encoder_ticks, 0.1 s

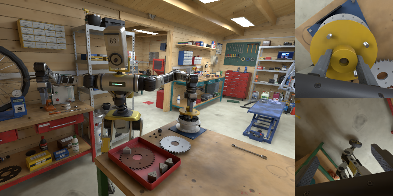R joints 105 106 -78 124 -78 114 80, 242 -442 212, 1 0 -100, -86 -50 0, 110. L joints 78 139 -74 126 -79 91 -97, 122 510 162, 0 0 -100, 100 9 0, 50. Torso joints 419. Base. Camera 1153 280 500, -96 -6 -26, -7 100 3
3244,3251,1157,3459,1155,3342,2957,110,2940,3629,1202,3483,1155,3085,949,50,419,0,0,2048

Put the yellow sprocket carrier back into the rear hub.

3244,3252,1156,3458,1155,3341,2956,110,2943,3630,1164,3486,1137,3057,946,40,419,0,0,2048
